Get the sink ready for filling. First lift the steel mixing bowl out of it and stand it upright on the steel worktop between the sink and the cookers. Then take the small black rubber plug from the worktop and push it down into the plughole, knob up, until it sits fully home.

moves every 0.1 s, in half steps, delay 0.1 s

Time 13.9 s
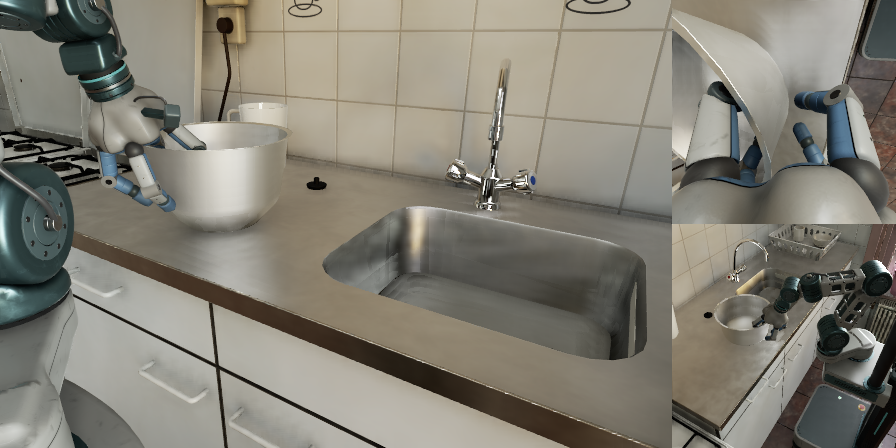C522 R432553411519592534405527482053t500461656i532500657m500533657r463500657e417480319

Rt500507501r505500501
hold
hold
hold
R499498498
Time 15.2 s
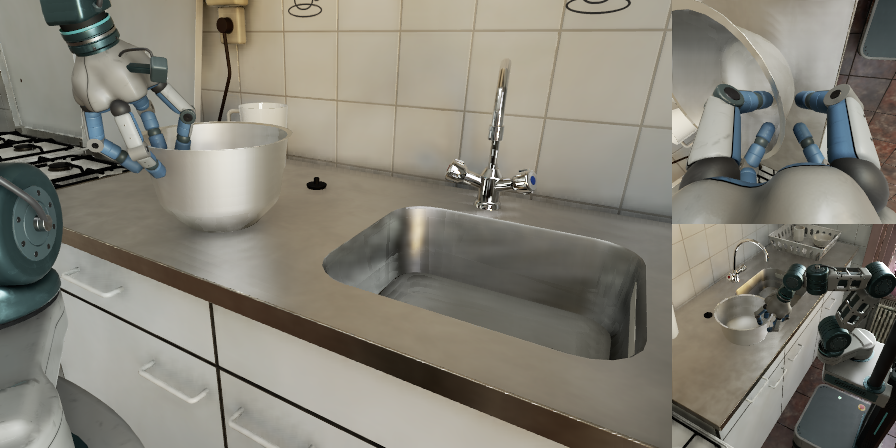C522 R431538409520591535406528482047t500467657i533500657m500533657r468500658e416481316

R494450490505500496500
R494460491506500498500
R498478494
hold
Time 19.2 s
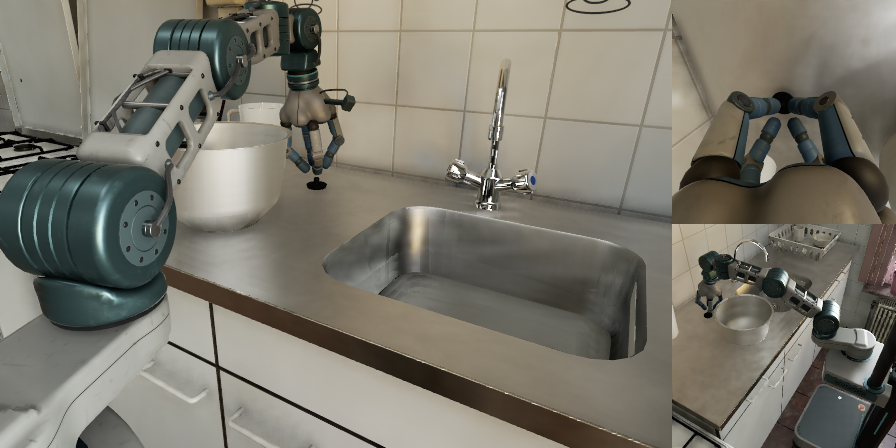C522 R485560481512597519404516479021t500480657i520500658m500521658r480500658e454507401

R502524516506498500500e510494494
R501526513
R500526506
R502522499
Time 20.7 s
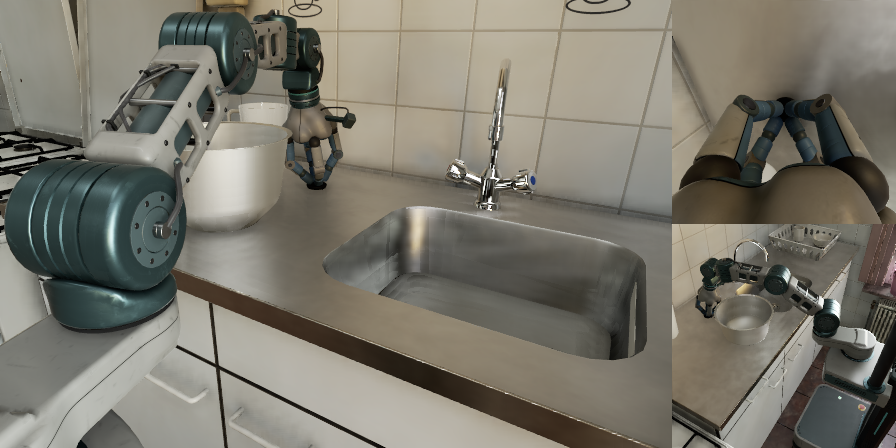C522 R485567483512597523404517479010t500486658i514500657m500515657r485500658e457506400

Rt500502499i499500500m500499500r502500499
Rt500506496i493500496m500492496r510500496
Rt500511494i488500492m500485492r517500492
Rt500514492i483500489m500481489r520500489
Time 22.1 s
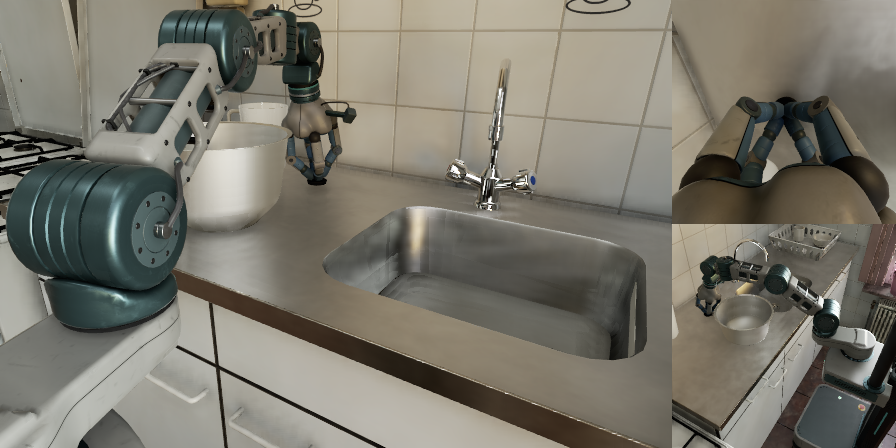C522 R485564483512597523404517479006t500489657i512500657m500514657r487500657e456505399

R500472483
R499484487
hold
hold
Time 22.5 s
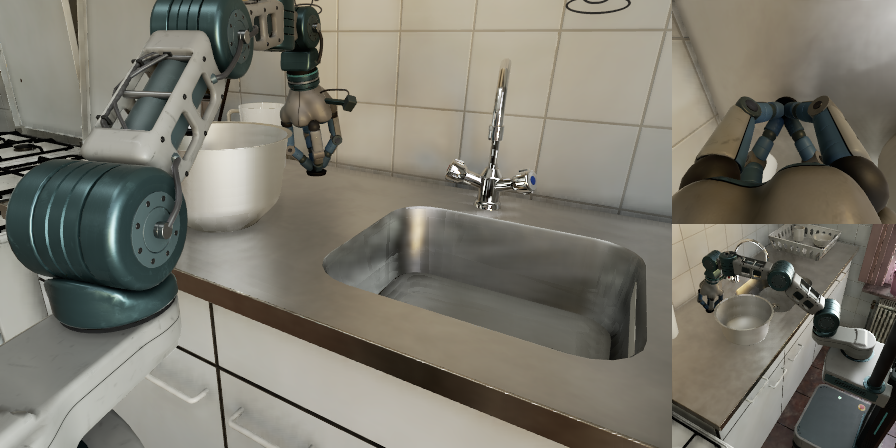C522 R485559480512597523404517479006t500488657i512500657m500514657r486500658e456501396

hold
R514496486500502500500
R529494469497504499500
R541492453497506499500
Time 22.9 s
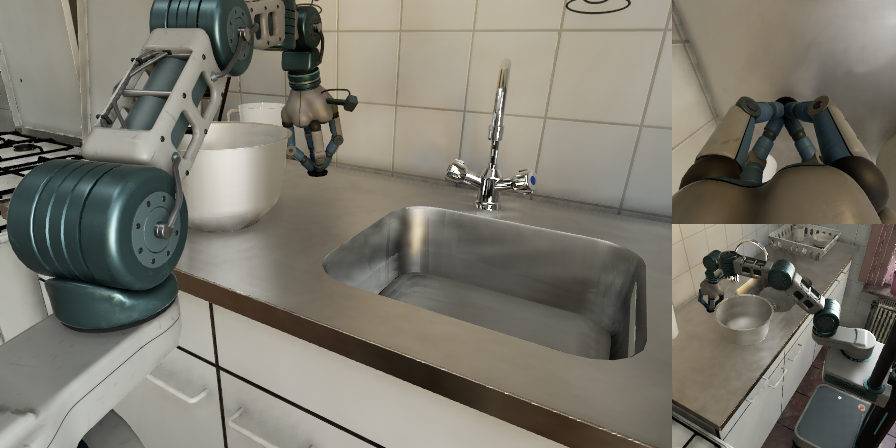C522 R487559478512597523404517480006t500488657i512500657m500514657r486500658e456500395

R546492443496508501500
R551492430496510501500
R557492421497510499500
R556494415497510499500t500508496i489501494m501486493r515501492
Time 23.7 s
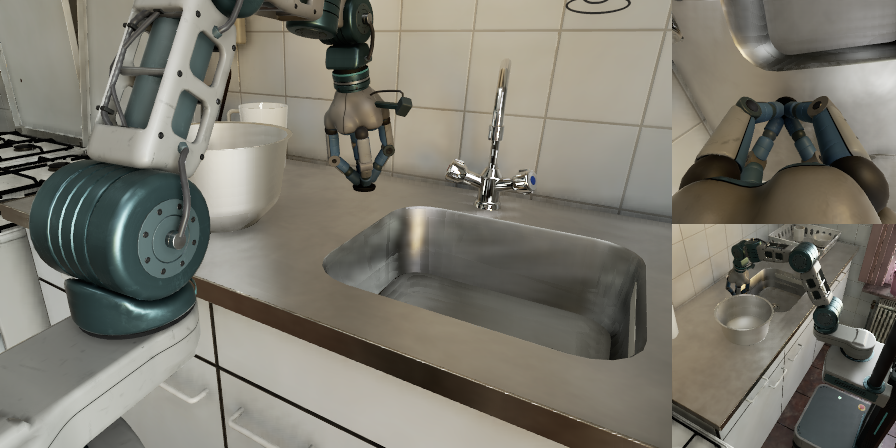C522 R510557446516597518402518492006t500488658i512500657m500514657r487500658e464484374

R558516414500510500500i488501493m501485492r516501491
R559522416500508500500i488501494m501485492r516501492
R560528418499508498500i488501494m501485492r516501492
R558534419499508498500i488501494m501485492r516501492
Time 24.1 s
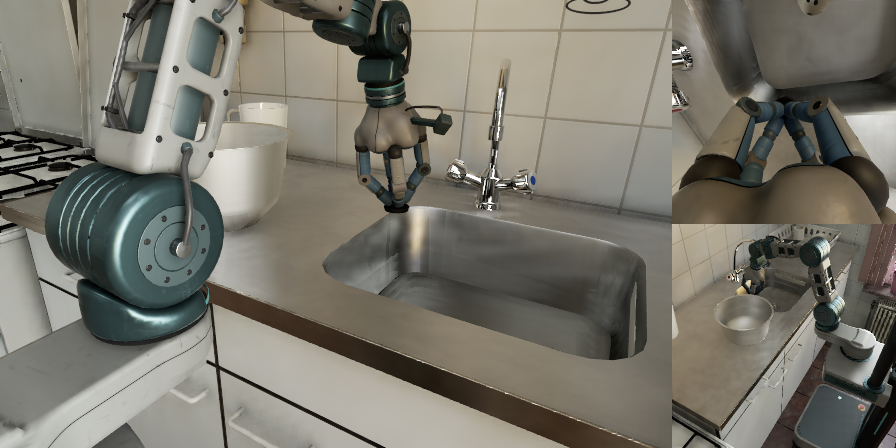C522 R523561428518597517402518499006t500488658i512500657m500514657r487500658e468480363

R559540422500506500500i488501493m501485492r516501491
R557546427500504500500i488501493m501485492r516501491
R557552434500504500500i488501493m501485492r516501491
R550556443t500509495i487501493m502484491r517501490
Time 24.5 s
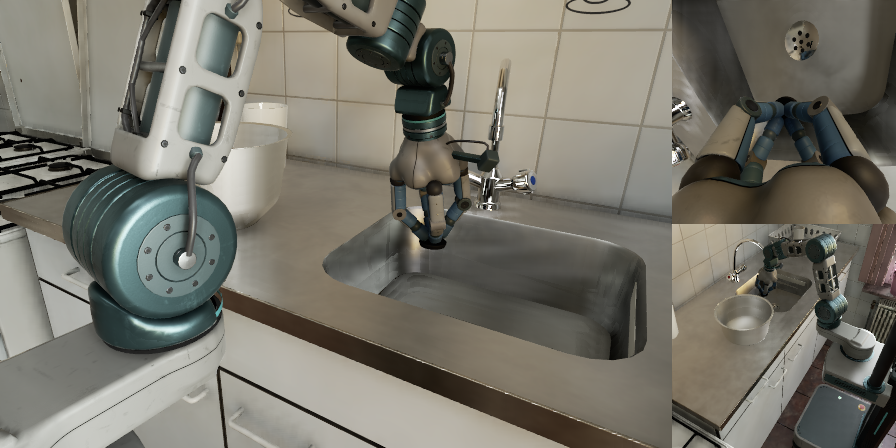C522 R536571412519597516402519503006t500488658i512500657m500514657r487500658e474480356

R544558454i487501493m502484491r517501490
R537558464503500501500t500510495i485502492m502483490r518501489
R531554470t500511494i484502491m502481489r520502488
R527548476503500501500i484502491m502481489r520502488
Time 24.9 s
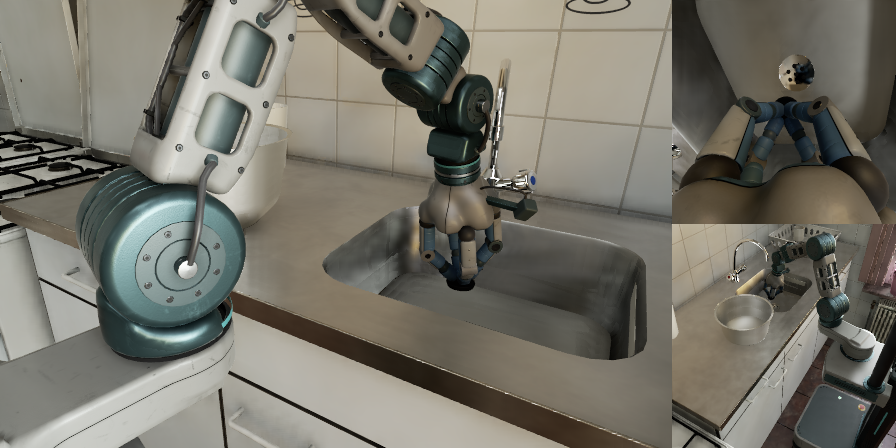C522 R545583402518597517402518504006t500488657i512500657m500513657r487500657e483482354

R520540481503500501500i484502491m502481489r520502488
R516532485i484502491m502481489r520502488
R513524488502500499500i484502491m502481489r520502488
R506514493i484502491m502481489r520502488
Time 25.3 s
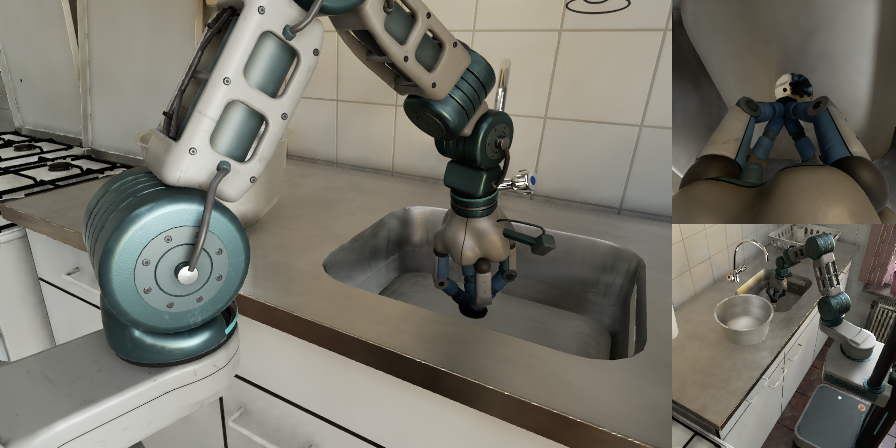C522 R549591399517597518402517504006t500489657i512500657m500513657r487500657e490485354

Rt501511494i484502491m502481489r520502488
Rt501511494i484502491m502481489r520502488
Rt501511494i484502491m502481489r520502488
R500502500t501511494i484502491m502481489r520502488
R500510500t501511494i484502490m502481489r520502488
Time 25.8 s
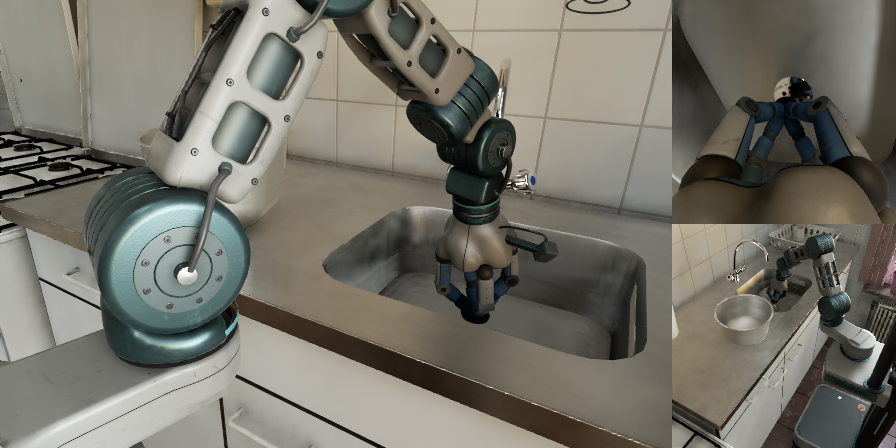C522 R550592398518597519402517504006t500489657i512500657m500513657r487500657e491485354

R502520499t501510494i484502490m502481489r520502488
R501526497t501510495i484502491m502481489r520502488
R501528497t501510495i484502491m502481489r520502488
R500526500t501510495i484502491m503481489r520502488
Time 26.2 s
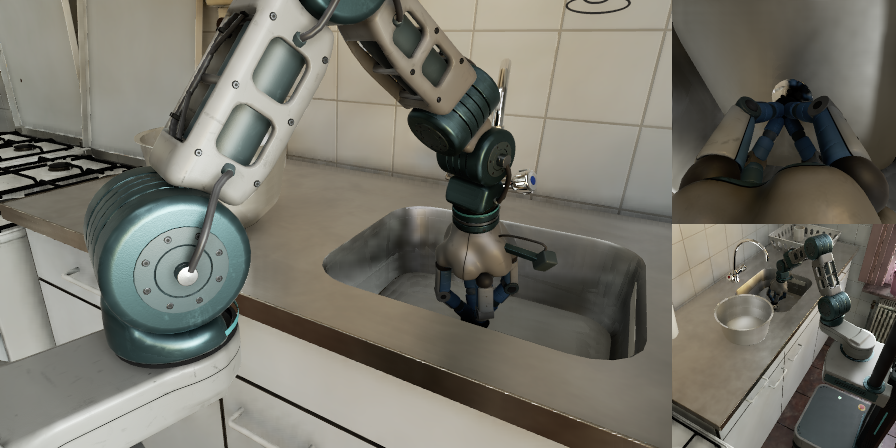C522 R550596398518597519402517504006t500489657i512500657m500513657r487500657e493487355

R500526500t501510495i484502491m503481489r520502488
R500520500t501510495i484502491m503481489r520502488
R500514500t501510495i484502491m503481489r520502488
R500510500t501510495i484502491m503481489r520502488
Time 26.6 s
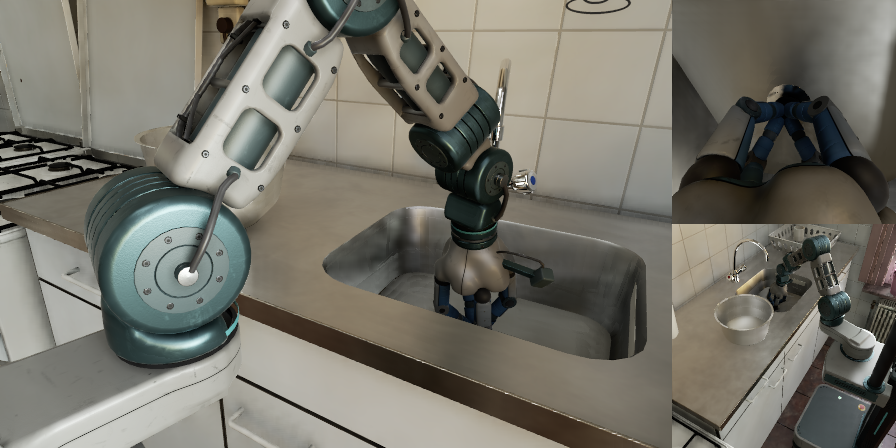C522 R550602398518597519402517504006t500488657i512500657m500513657r487500657e495489356

R500514500t501510495i484502491m503481489r520502488
R500520500t501510495i484502491m503481489r520502488
R500526500t501510494i484502491m503482489r520502488
R500532500t500512493i483500490m500482490r518500489
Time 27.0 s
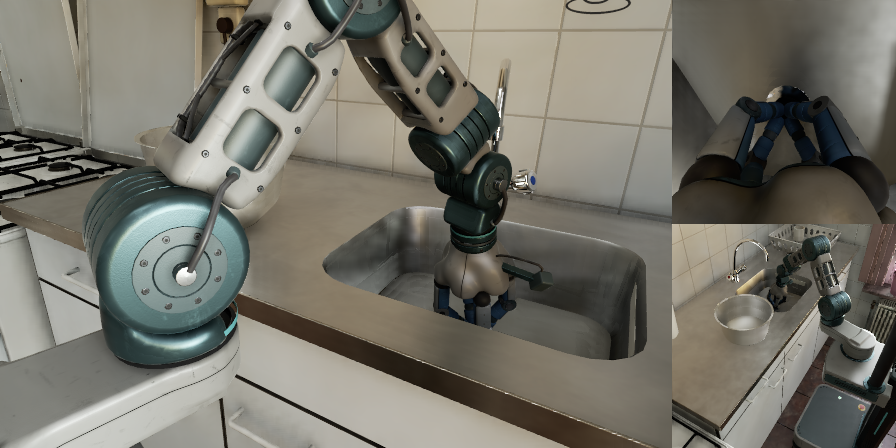C522 R550602398518596519402518504005t500488658i512500657m500513657r487500657e496489356

R498536501
R498538501
hold
hold
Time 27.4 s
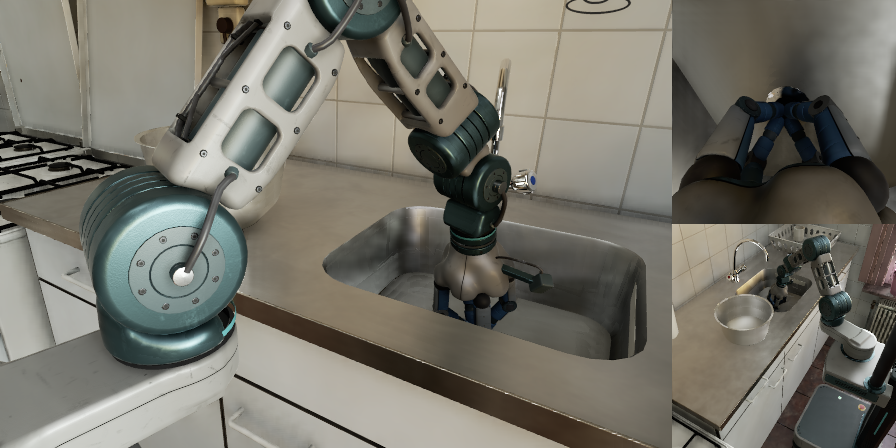C522 R550603398519596520402518505005t500488657i512500656m500513656r488500657e496490357

R498524501
R498510501
R498502501
R498496501
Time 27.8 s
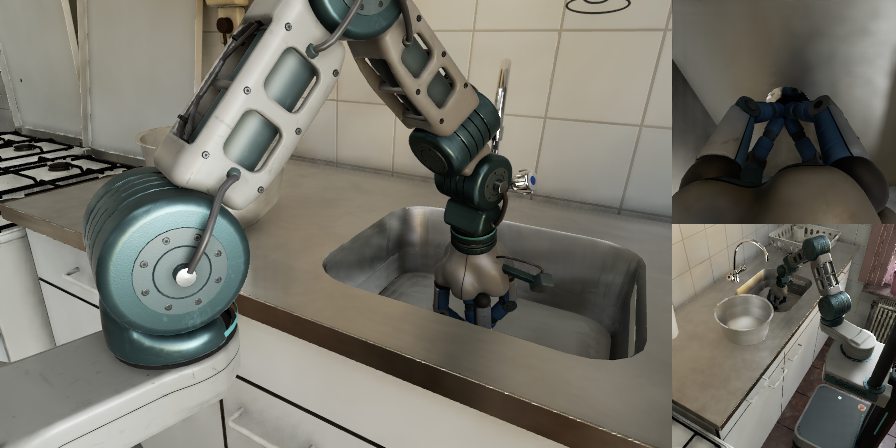C522 R550603398518596519402518505005t500489657i512500656m500513656r488500657e496489356

R498496501
R498496501
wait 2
R500498500t500506497i491500495m500490495r510500495
R500500500t500500499i500500499m500500499r501500500
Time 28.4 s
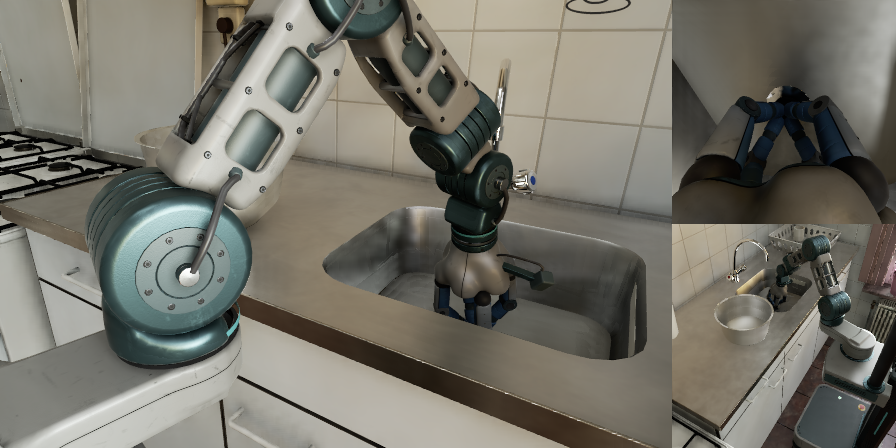C522 R550602398518597519402517504006t500488657i512500657m500514657r487500657e496489356

Rt500498500i502500500m500502500r498500500
R500496500t500496500i504500500m500504500r496500500
R500488500t500489500i510500500m500510500r490500499
R500476500t500477500i522500500m500522500r477500499
R497460499t500474500i527500500m500527500r473500500
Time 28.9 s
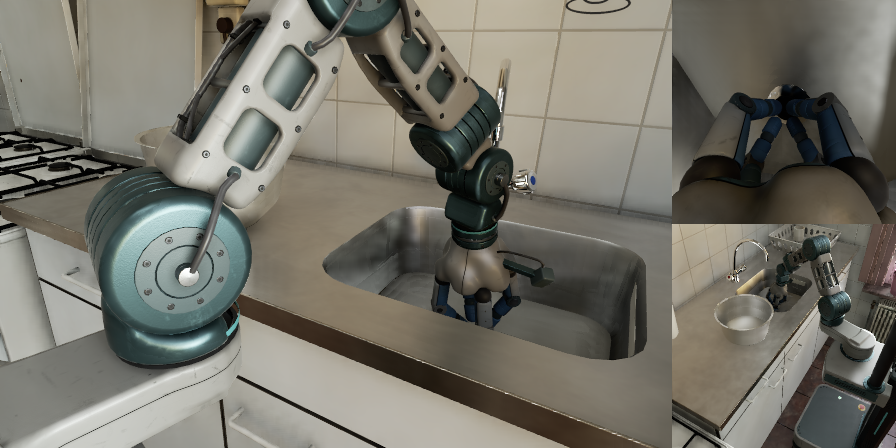C522 R550600398518597519402517504022t500480657i520500657m500521657r480500657e495489356

R497448497t500480500i521500500m500520500
R491434493i512500500m500511500
R487422488e454472477
R481416484
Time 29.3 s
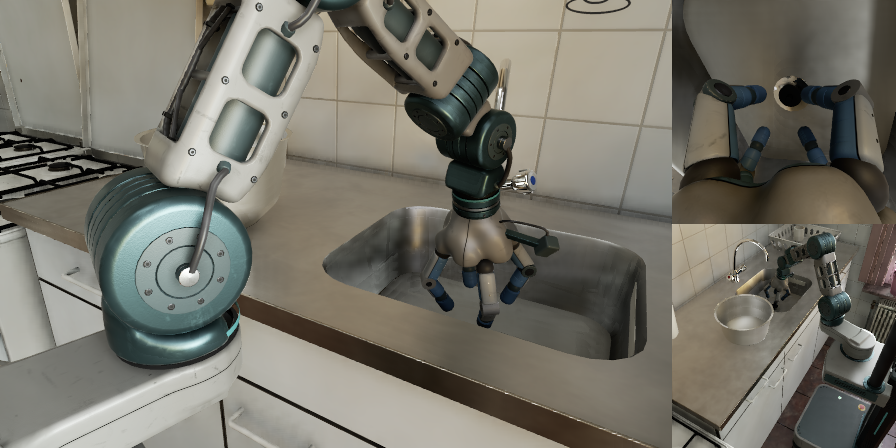C522 R549588397518597519402517504069t500456657i543500657m500544658r456500657e490484352

R475416482
R475422480
R474430478
R475440480
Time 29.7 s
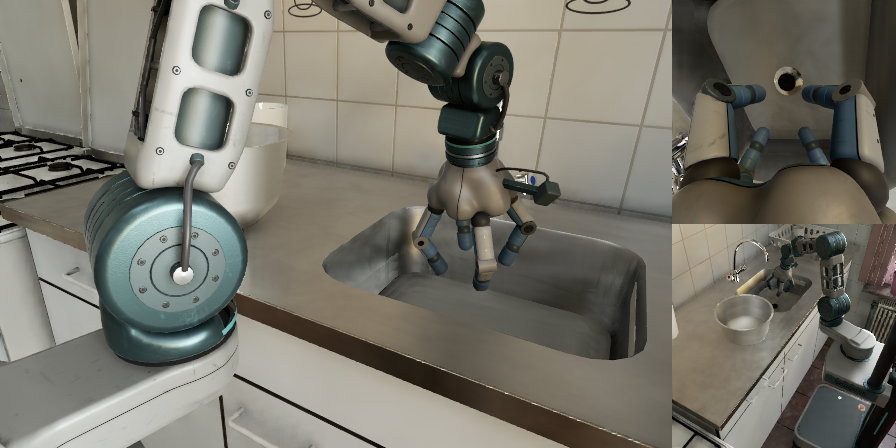C522 R544570393518596519402518504070t500455657i544500657m500544658r455500657e478478345

R477450481
R481460484
R485468489
R491482493501500502500
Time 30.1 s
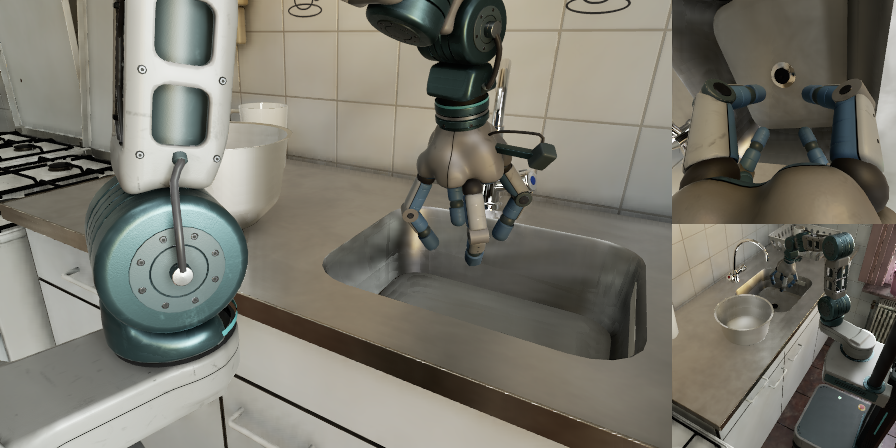C522 R539560389518596519402518504070t500455657i544500657m500544658r455500657e470476340

hold
hold
hold
hold
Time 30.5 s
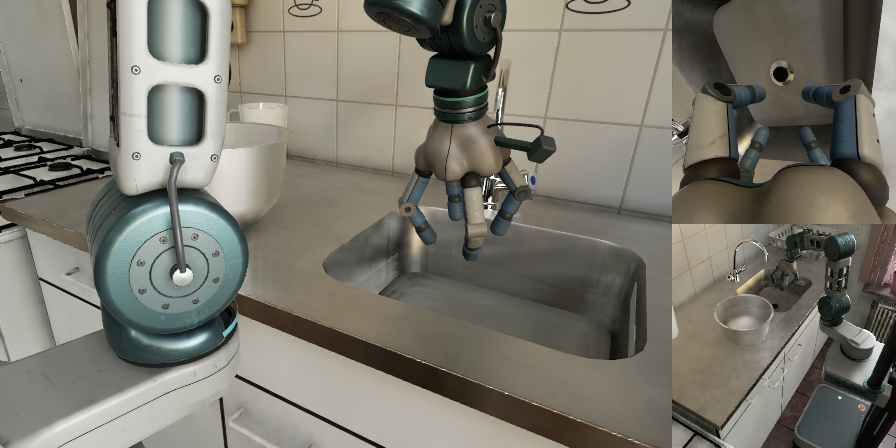C522 R538559388517597519402517504070t500455657i544500657m500544658r455500657e468475339

hold
hold
hold
hold
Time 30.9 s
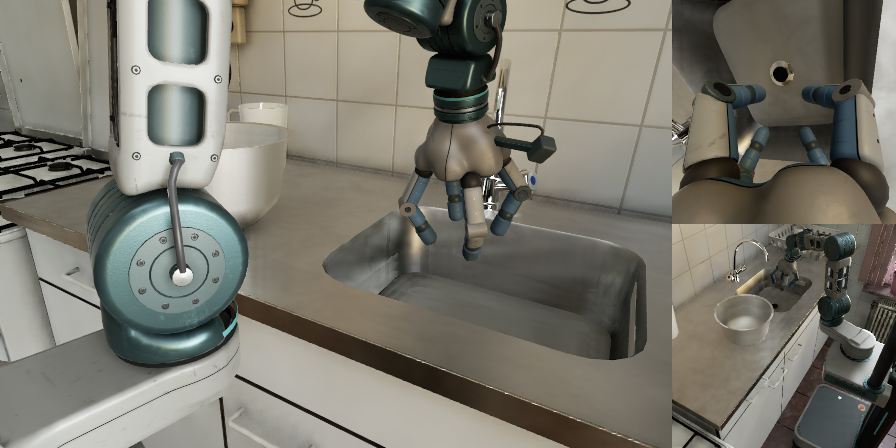C522 R538559388517597519402517504070t500455657i544500657m500544658r455500657e468475339

hold
hold
hold
hold
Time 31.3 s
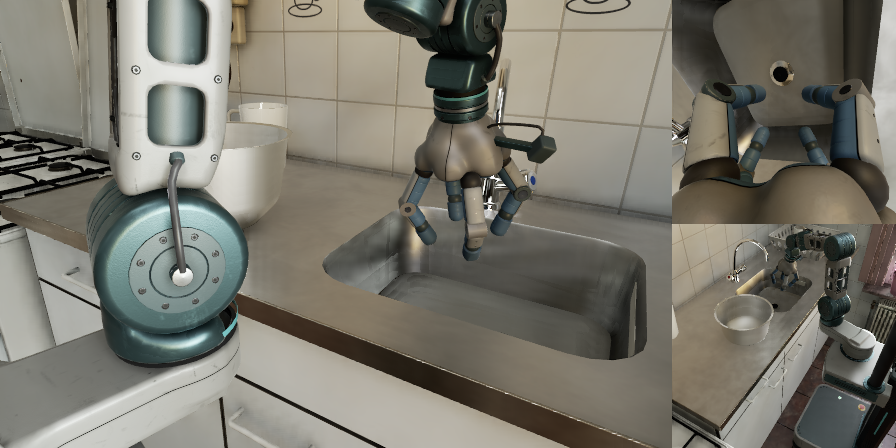C522 R538559388517597519402517504070t500455657i544500657m500544658r455500657e468475339

done
